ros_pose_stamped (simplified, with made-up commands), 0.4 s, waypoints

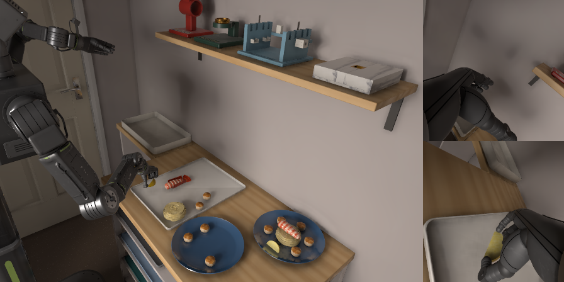R 475 -48 45, 10 -14 -99, 83 56 0, 31, tips 13 10 92, 13 70 92, 5 38 53, -8 36 47, -19 35 43. L 467 183 605, 76 -54 -36, -54 -84 11, 81, tips 13 10 103, 18 -89 104, 3 -89 105, -11 -90 102, -24 -88 86. Base. Camera -47 -1069 903, 57 66 -49, 76 -64 3
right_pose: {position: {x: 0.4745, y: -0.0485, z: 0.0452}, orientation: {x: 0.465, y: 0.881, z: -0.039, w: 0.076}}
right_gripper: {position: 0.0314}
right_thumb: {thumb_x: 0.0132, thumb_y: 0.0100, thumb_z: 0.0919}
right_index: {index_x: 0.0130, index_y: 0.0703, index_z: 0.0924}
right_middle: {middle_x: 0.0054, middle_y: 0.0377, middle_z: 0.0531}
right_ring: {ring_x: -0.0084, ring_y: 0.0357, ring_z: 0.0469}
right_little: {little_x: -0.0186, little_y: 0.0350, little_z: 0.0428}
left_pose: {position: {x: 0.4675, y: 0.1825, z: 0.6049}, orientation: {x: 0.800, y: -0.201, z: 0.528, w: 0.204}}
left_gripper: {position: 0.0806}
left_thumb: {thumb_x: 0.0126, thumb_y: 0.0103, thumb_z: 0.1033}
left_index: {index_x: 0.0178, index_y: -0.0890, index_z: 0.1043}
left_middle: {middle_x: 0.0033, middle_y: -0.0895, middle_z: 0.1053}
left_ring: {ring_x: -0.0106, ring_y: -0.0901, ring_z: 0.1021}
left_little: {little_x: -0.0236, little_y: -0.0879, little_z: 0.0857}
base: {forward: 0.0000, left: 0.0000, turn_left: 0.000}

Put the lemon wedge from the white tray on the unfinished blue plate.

right_pose: {position: {x: 0.4418, y: -0.1988, z: 0.0918}, orientation: {x: 0.316, y: 0.945, z: -0.028, w: 0.079}}
right_gripper: {position: 0.0166}
right_thumb: {thumb_x: 0.0132, thumb_y: 0.0201, thumb_z: 0.0896}
right_index: {index_x: 0.0145, index_y: 0.0583, index_z: 0.0898}
right_middle: {middle_x: 0.0054, middle_y: 0.0375, middle_z: 0.0533}
right_ring: {ring_x: -0.0084, ring_y: 0.0358, ring_z: 0.0467}
right_little: {little_x: -0.0180, little_y: 0.0342, little_z: 0.0434}
left_pose: {position: {x: 0.4675, y: 0.1806, z: 0.6051}, orientation: {x: 0.800, y: -0.202, z: 0.527, w: 0.203}}
